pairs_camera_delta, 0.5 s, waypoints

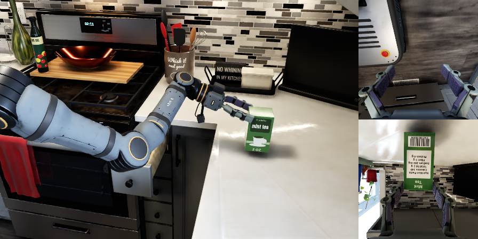R 220 -23 1013, 92 38 4, 16 -46 87, 69. L -814 616 1123, -5 82 57, -97 -18 17, 106. Camera 1527, 0 -88 -48

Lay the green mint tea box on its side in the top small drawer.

R: position x=-133 y=-27 z=+21 rotation rx=-9.6 ry=-33.4 rz=-2.2 grip=-2 | L: position x=+0 y=+0 z=+0 rotation rx=+0.1 ry=+0.0 rz=-0.1
